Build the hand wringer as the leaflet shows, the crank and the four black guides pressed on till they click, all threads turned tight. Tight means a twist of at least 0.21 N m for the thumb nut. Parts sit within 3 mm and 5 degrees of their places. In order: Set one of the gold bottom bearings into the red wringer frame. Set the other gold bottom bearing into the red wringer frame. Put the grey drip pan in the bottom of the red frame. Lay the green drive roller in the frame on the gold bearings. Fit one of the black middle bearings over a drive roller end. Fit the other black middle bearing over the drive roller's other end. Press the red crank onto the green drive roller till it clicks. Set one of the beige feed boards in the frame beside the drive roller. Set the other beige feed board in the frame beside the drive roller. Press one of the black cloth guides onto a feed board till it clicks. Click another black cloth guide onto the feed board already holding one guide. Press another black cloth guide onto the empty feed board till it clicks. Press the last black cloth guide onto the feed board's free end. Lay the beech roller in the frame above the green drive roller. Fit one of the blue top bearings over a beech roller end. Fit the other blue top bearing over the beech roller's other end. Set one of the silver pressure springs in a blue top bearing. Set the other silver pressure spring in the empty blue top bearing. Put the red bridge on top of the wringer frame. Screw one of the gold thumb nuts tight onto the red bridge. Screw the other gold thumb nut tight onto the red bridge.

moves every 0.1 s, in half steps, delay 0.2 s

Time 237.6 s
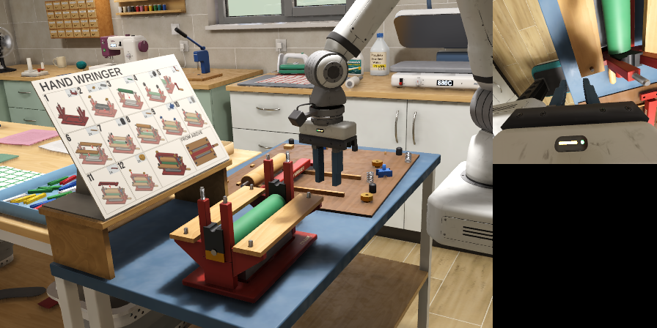C517 R537597517500600500431500572031e603472532

R581516609502576499500
R571518616502574499500
R559516624502570499500
R550516627502564499500
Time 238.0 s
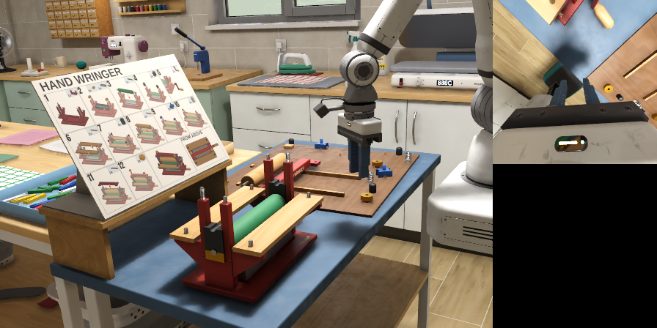C517 R556600537500600500475500597031e616469539

R542520630502554499500
R539528630502544499500
R533546617502528499500
R529560598502514499500
